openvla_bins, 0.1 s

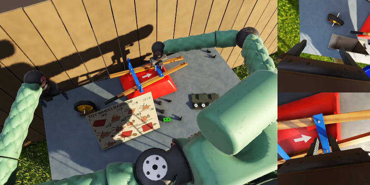R 141 -178 1416, 8 49 87, 93 -35 12, 36. L -450 47 1052, 8 50 86, 93 -34 11, 110. Base. Camera 1303, -8 -50 -87

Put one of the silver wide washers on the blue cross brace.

135 129 113 128 130 131 83 128 128 128 128 128 128 255 128 128 128
